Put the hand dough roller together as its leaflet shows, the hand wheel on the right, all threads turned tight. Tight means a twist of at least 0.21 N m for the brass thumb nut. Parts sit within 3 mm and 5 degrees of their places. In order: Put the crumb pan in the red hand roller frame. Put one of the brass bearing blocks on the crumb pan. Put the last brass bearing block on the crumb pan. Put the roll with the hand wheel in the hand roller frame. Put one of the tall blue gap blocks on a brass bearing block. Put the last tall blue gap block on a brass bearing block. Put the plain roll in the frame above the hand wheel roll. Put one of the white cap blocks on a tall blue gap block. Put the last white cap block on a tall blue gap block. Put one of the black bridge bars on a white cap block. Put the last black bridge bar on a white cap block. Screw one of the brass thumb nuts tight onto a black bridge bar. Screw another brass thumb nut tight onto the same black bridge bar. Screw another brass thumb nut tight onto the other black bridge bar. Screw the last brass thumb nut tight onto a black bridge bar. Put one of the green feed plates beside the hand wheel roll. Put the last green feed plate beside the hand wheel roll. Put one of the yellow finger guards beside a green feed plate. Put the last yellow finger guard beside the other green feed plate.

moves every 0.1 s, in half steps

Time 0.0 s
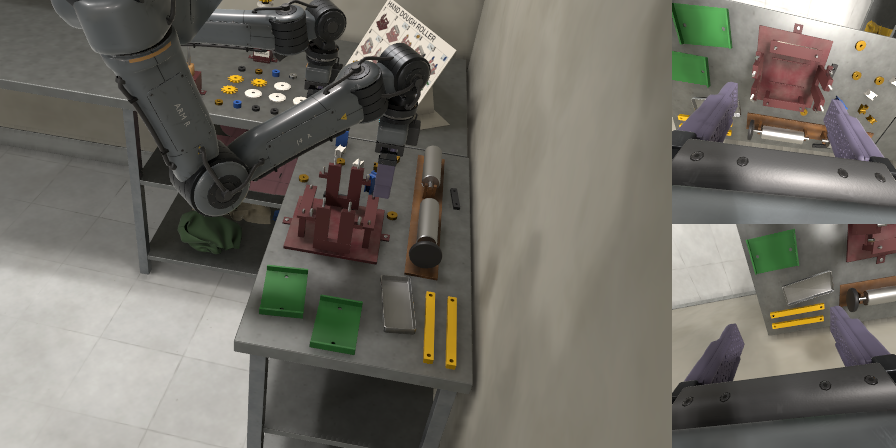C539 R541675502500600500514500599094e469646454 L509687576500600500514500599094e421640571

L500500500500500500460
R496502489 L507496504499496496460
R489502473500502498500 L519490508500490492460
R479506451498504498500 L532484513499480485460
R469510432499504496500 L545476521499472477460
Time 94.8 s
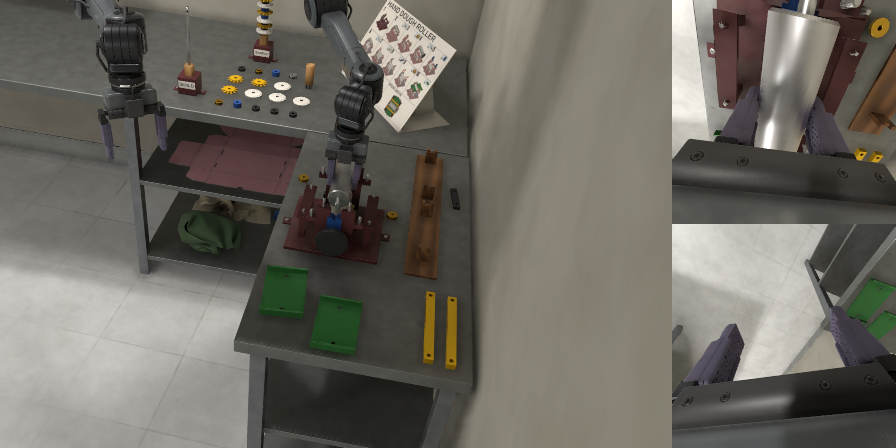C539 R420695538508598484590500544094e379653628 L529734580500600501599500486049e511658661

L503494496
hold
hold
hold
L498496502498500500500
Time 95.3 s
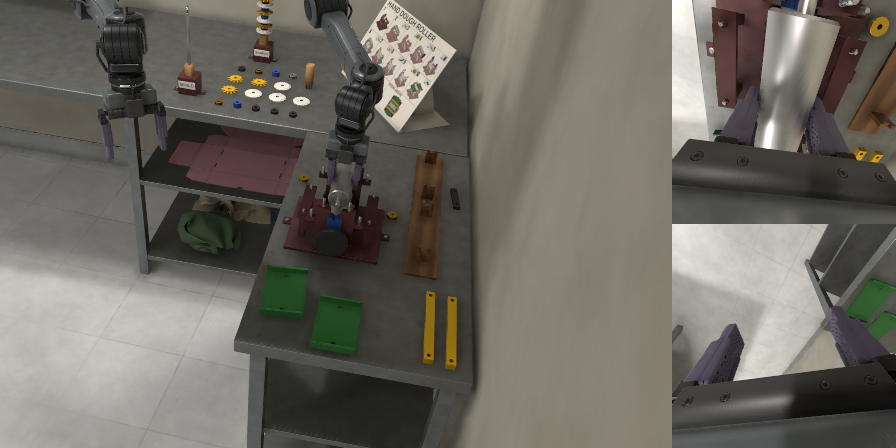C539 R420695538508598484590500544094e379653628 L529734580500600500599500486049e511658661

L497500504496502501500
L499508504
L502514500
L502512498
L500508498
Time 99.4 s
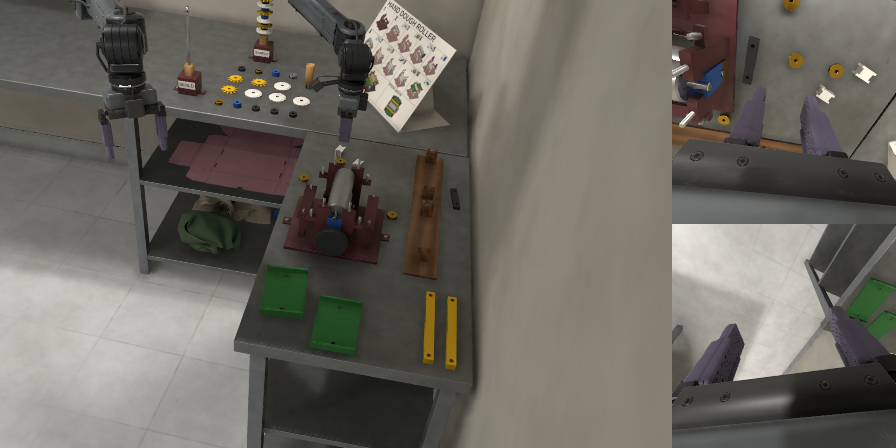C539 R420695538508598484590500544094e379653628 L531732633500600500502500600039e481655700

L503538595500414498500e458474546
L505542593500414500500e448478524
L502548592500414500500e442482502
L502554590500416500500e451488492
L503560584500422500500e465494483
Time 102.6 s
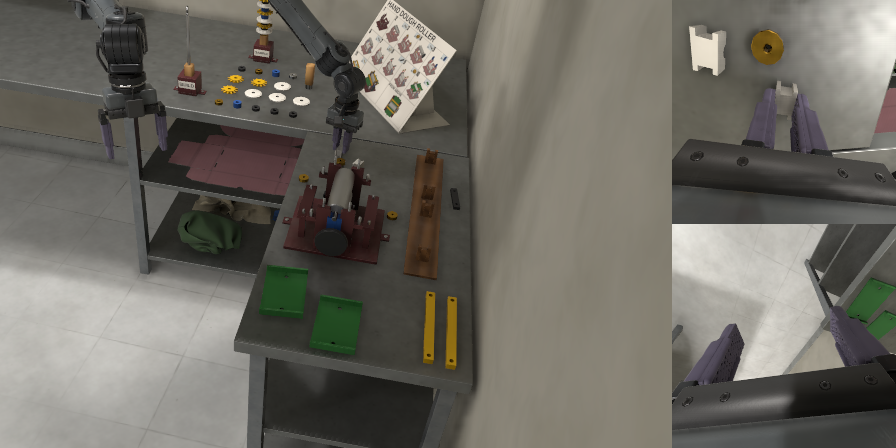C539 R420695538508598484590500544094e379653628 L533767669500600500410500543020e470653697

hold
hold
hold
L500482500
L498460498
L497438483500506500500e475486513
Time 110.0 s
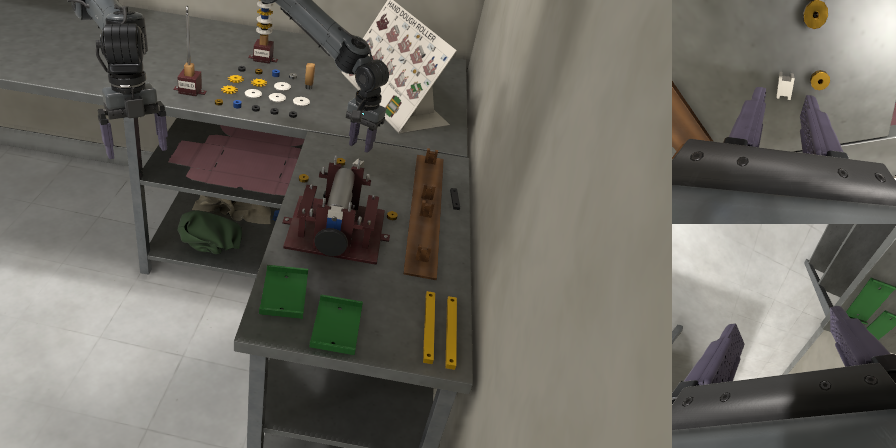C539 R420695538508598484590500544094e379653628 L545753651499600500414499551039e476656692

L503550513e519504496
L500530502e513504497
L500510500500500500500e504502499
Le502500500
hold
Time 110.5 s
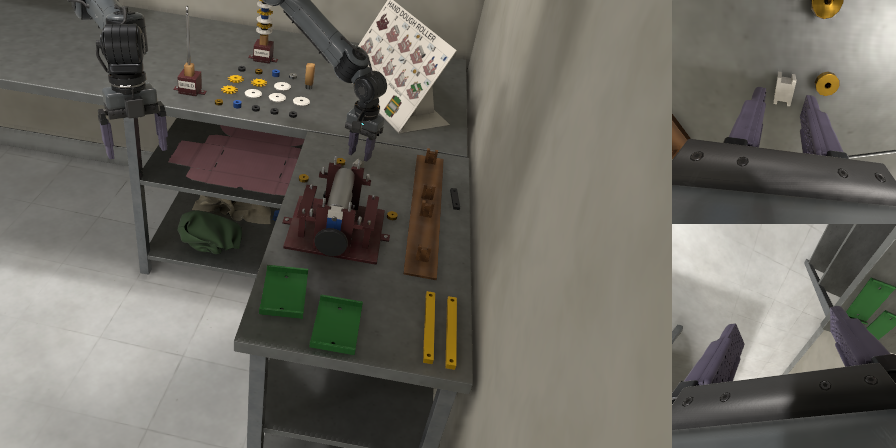C539 R420695538508598484590500544094e379653628 L545760653500600500413500550039e479657691

hold
L498508500
L498522498
L500528498498498500500
L500528498
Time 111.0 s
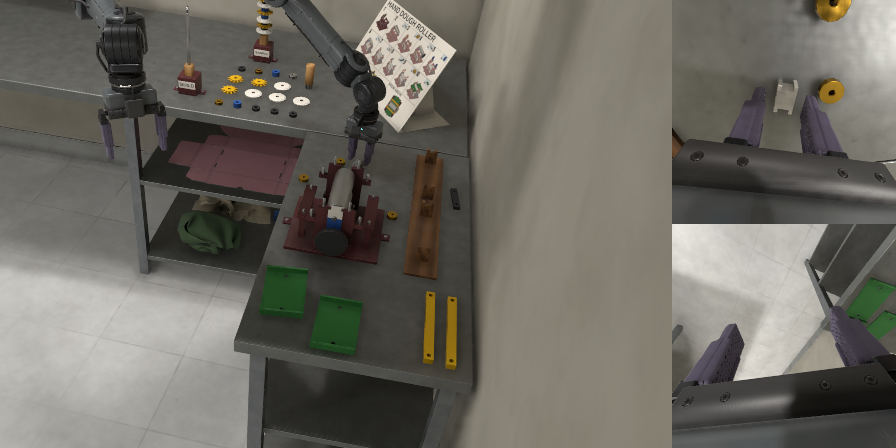C539 R420695538508598484590500544094e379653628 L545765652500600500413500549039e481657690

L498520502500500500500
hold
hold
L500500500500500500461
L500500500
hold
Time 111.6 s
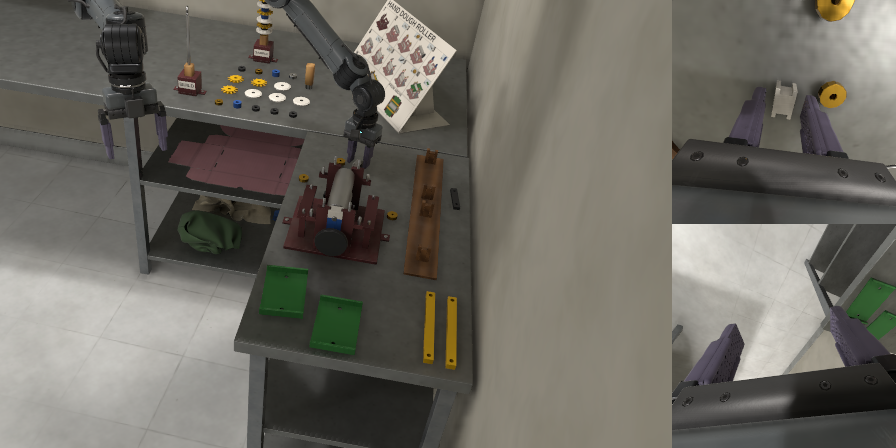C539 R420695538508598484590500544094e379653628 L545766653500600500413500549035e482658689

hold
hold
hold
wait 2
L500484498
L499464494500504500500
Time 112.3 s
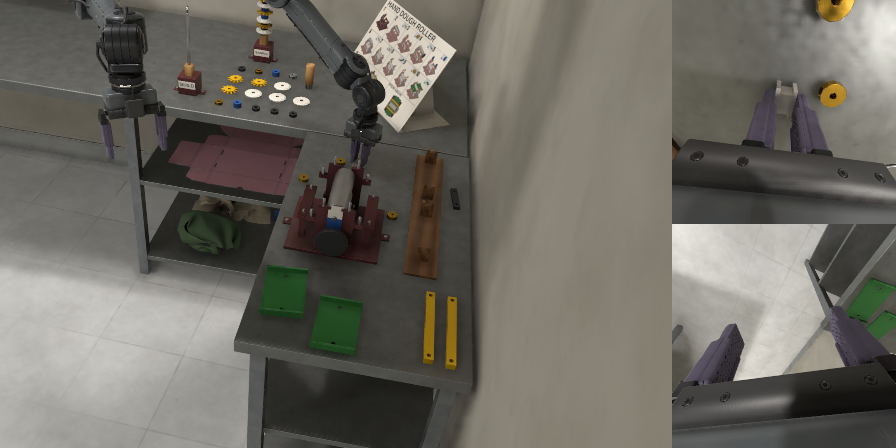C539 R420695538508598484590500544094e379653628 L545765652500600500413500549020e481658690

L493450476500516500500
L488440457500530500500
L485432442500540500500
L485430436500546500500
L482432429500548502500
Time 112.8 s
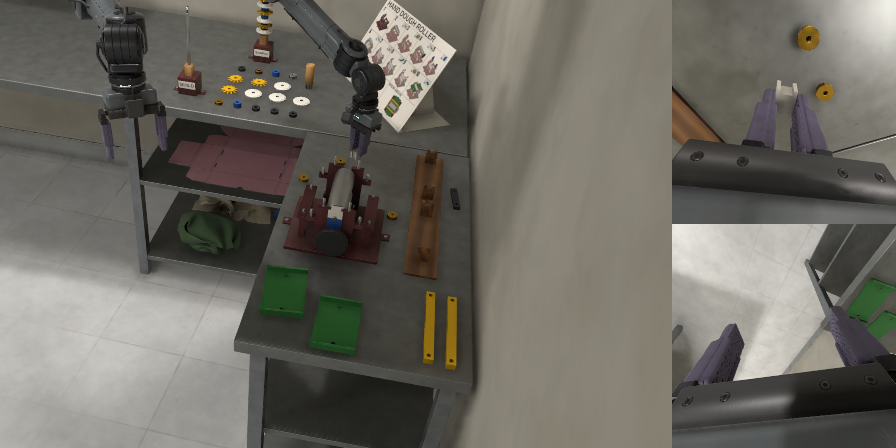C539 R420695538508598484590500544094e379653628 L542748640501600500431501573020e479656694

L480436427500550502500
L482436427500552500500
L482438427500552500500
L481440423500552500500
L480442420500554500500
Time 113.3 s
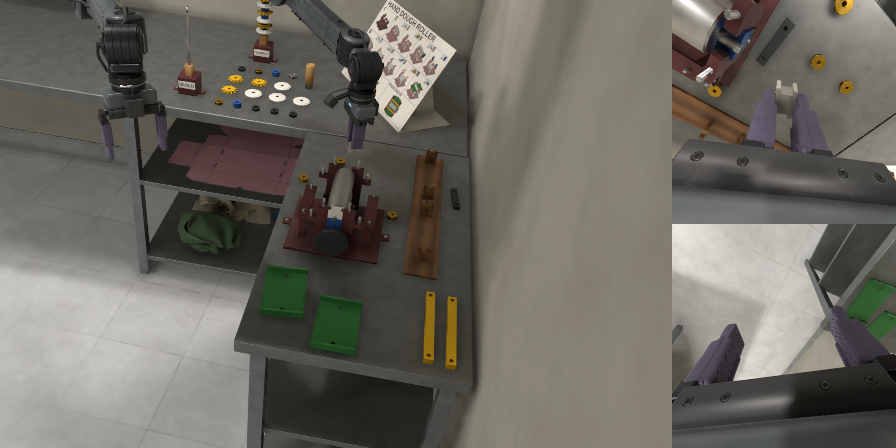C539 R420695538508598484590500544094e379653628 L537730619500600500474500597020e485658691

L480446420500554502500
L481456423500552502500
L485492444500538500500
L492530470500520500500
L498544491500508500500
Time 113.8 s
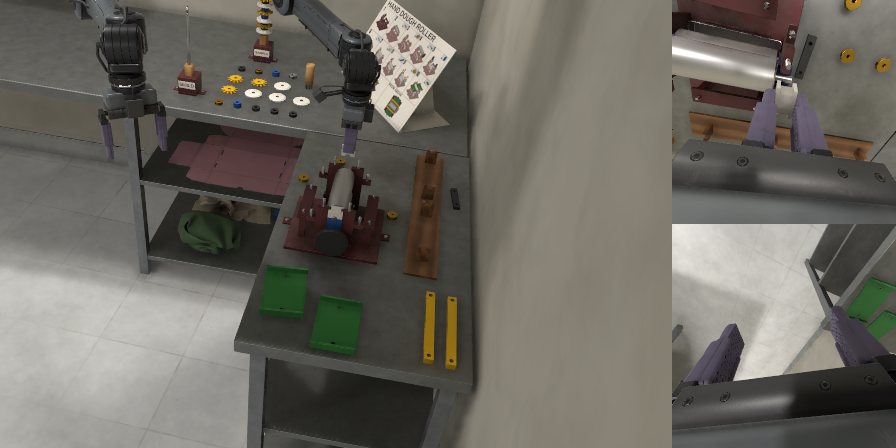C539 R420695538508598484590500544094e379653628 L533724603500600500512500599020e491660681

L500536498
L500520500
hold
L500500500
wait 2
L500504502
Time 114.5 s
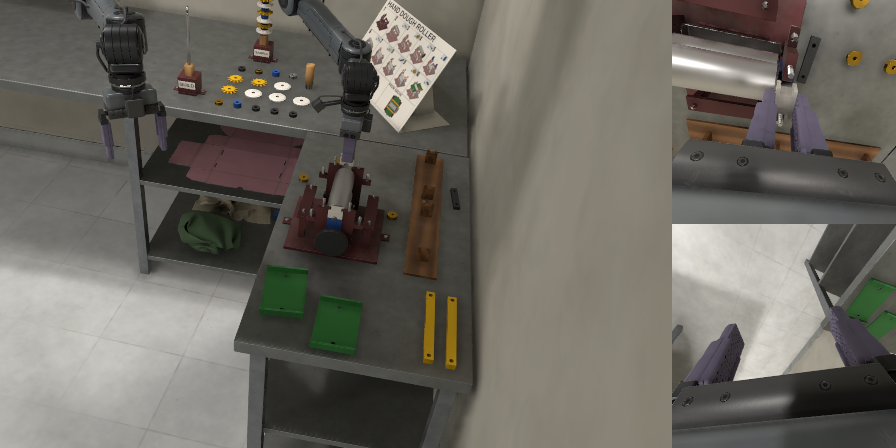C539 R420695538508598484590500544094e379653628 L532730602500600500514500599020e494660681

L500510502
L502512502
L502510500500502502500
L500510500
L500512500500500500500
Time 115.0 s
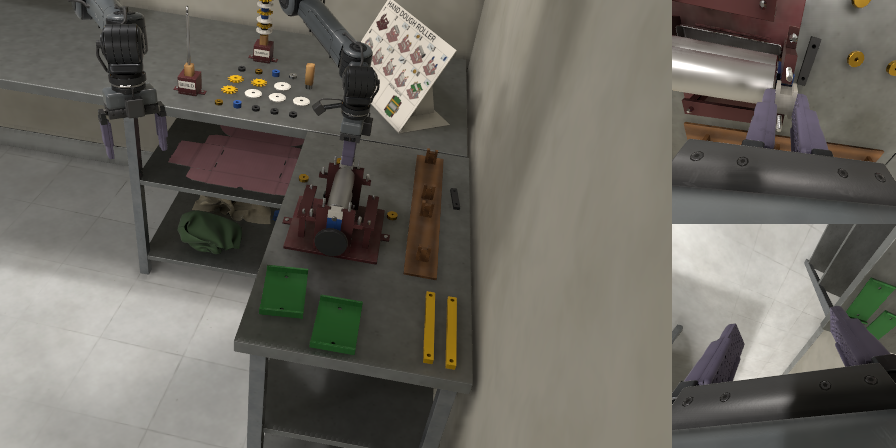C539 R420695538508598484590500544094e379653628 L533733603499600500515500599020e494660681

L500512500e516500501
L500510500
hold
hold
hold
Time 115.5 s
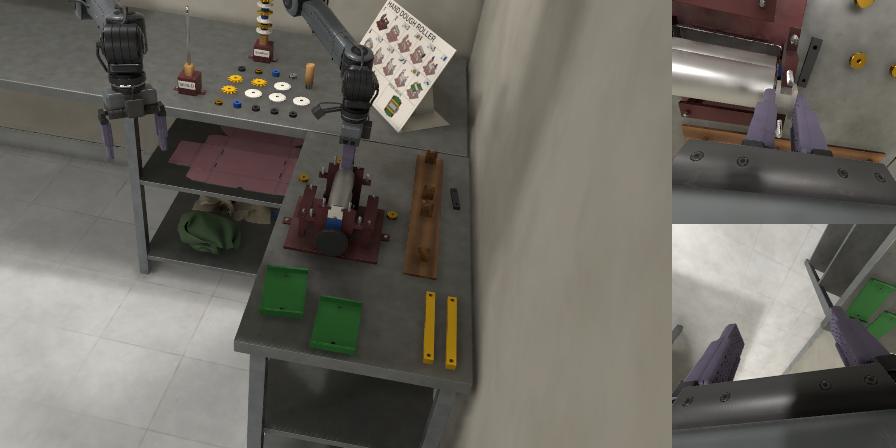C539 R420695538508598484590500544094e379653628 L533735603500600500515500599020e497660681

L500500500500500500510
L500500500500500500507
hold
hold
L500498500
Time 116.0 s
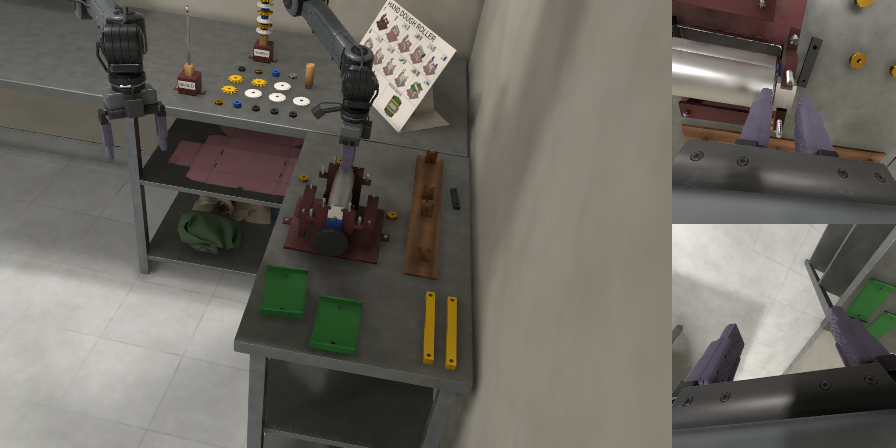C539 R420695538508598484590500544094e379653628 L533735603500600500515500599027e497660681

L500486500
L504472501500502500503
L523460507502512500500
L546456514504524499500
L572468519507536497500
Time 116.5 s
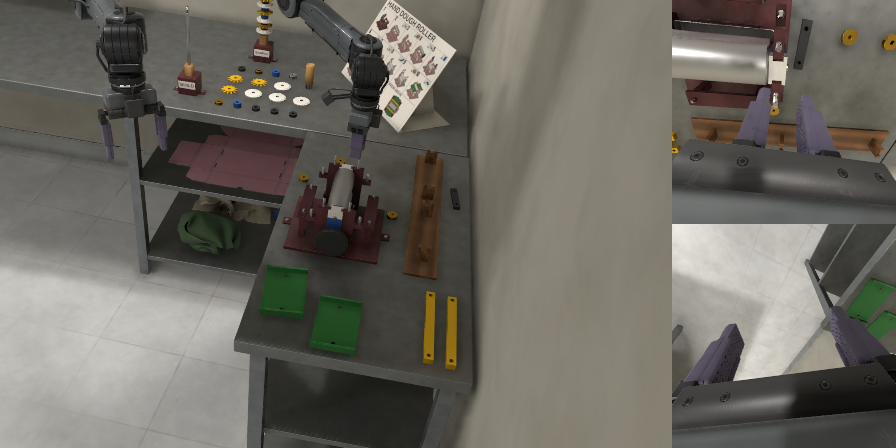C539 R420695538508598484590500544094e379653628 L540726605501600502528498596030e494660679

L587488524509546498500
L595504526509550496500
L597514526507550495500
L597520526507548495500
L595522524505548495500
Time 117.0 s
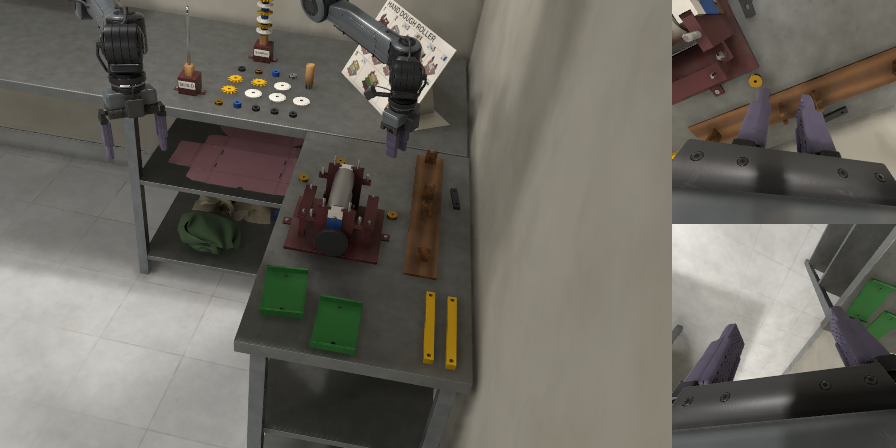C539 R420695538508598484590500544094e379653628 L563728611506600507564491576030e510659675

L594526521506548493500
L591530523506546493500
L591532523504546493500
L591532523502546492500
L589534522502546492500
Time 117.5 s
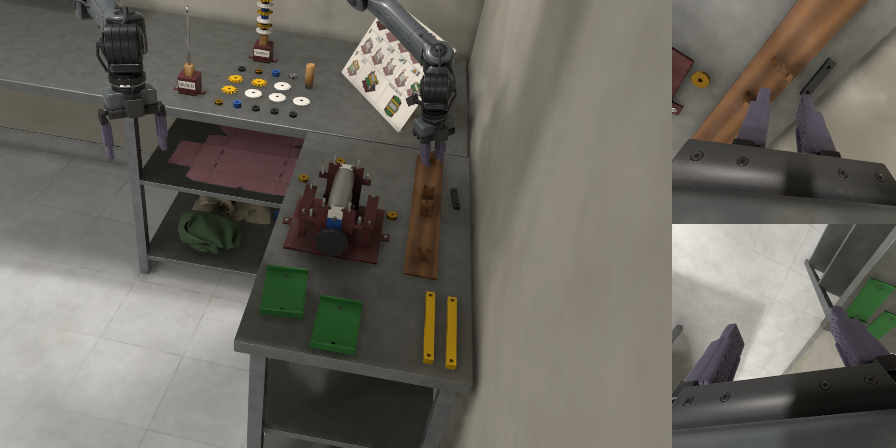C539 R420695538508598484590500544094e379653628 L591737618517598507592482535030e535650679

L588538520502546492500
L580538518501542494500
L572534517501536494500
L555528511499528494500
L535522507499518496500
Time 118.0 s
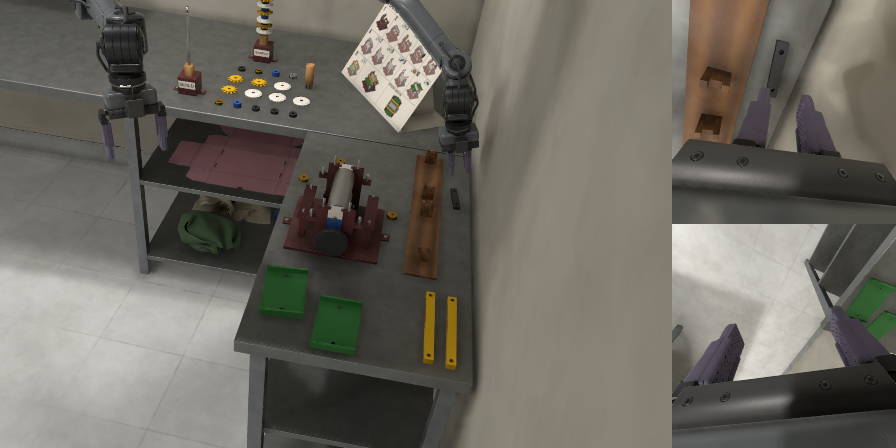C539 R420695538508598484590500544094e379653628 L611747623524597501597476503030e548641674

L515514505500510498500
hold
L500502500
hold
hold
hold
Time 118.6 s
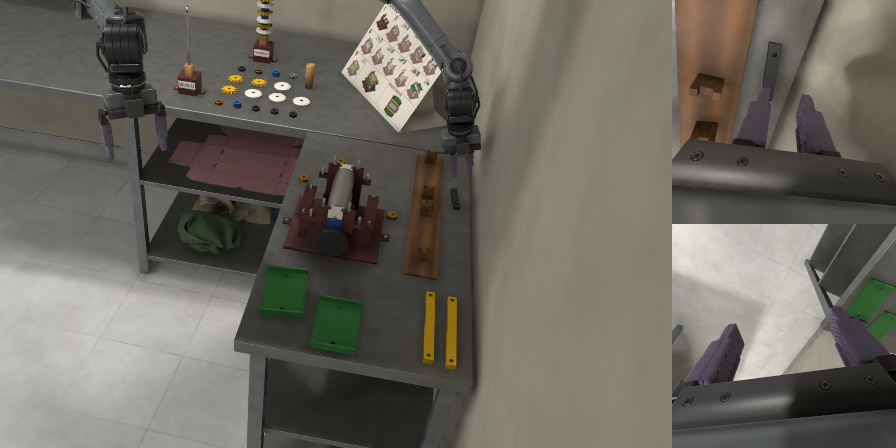C539 R420695538508598484590500544094e379653628 L612748623524597500597476500030e549641672

hold
R500502500 L498502500
R500514500e500516500 L498514500e502514502
R500532500e498534498 L500532500e504532503
R500544500e500544500 L500544500e502542500
R500548500e504542503 L502548500e499542496
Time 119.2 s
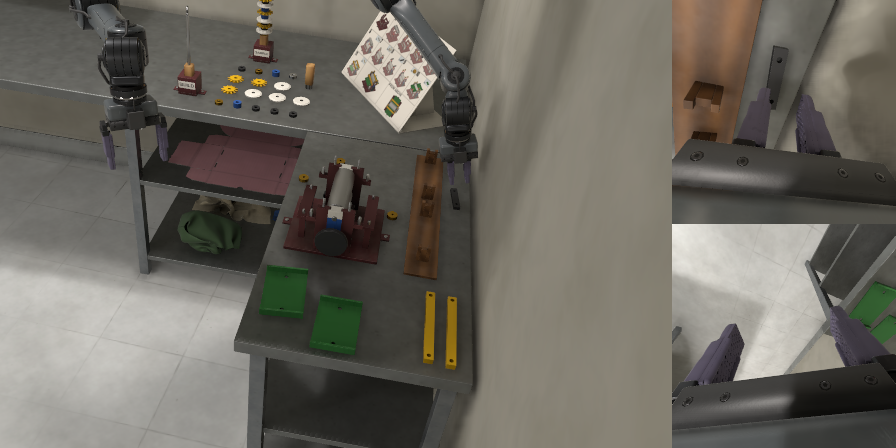C539 R420702538508598484590500544094e380659628 L612754623524597500597476500030e549646671

R500548500e504540503 L502548500e499542494
R500540500e498540500 L500540500e500542502
R500524500e495536495 L500524498e500536512
Re495518497 L500508500e500518510
Le502502502
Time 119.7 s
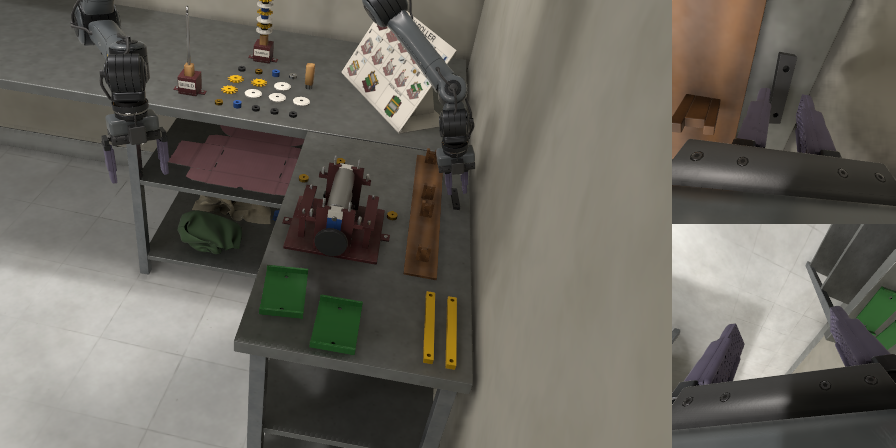C539 R420710538508598484590500544094e379668628 L612763623524597500597476500030e549656672

hold
hold
hold
R500502500 L498514498498504500506
L498526498498506500500
L498528498
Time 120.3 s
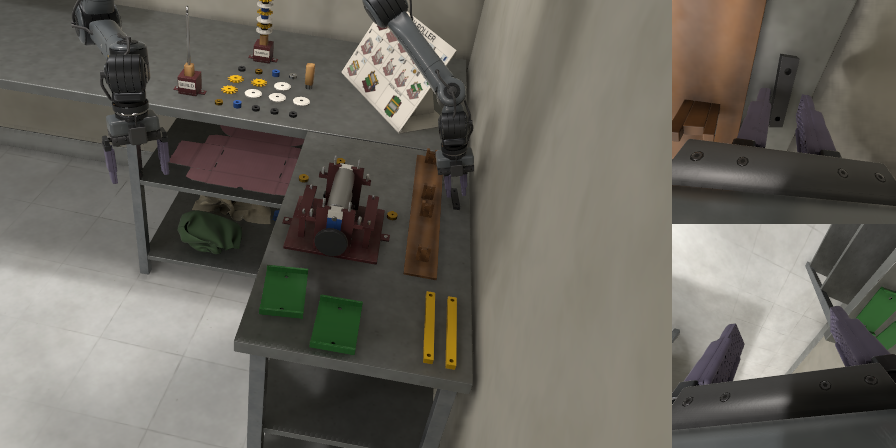C539 R420710538508598484590500544094e379668628 L612766623524597499597476498030e549656670

L500524498500502500500
hold
hold
hold
L500502500500500500464
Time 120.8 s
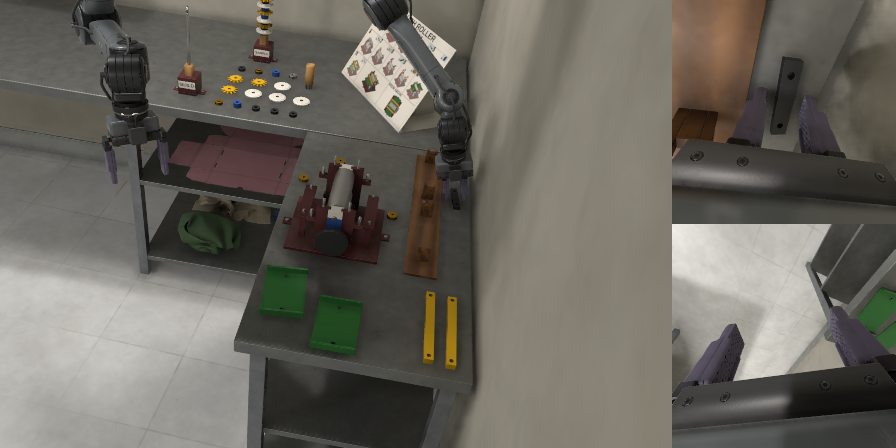C539 R420710538508598484590500544094e379668628 L612768622524597499597476497036e548656666

hold
hold
hold
hold
hold
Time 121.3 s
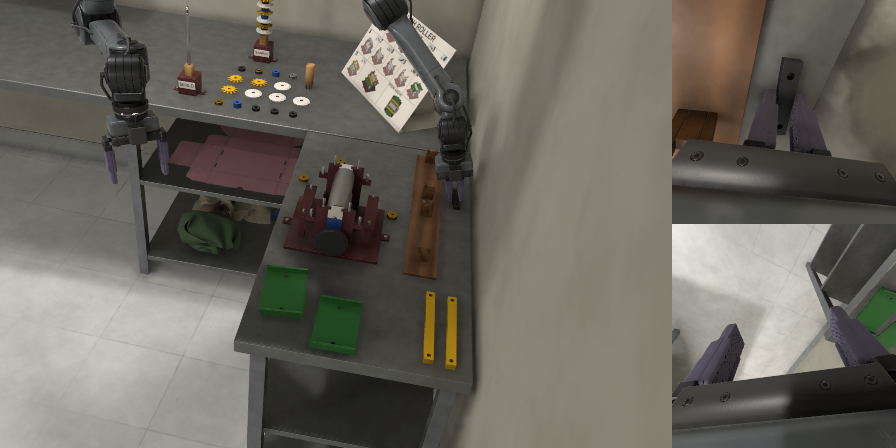C539 R420710538508598484590500544094e379668628 L612769623524597499597476497018e548656665

hold
hold
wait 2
L500492500
L500482500
L498470502
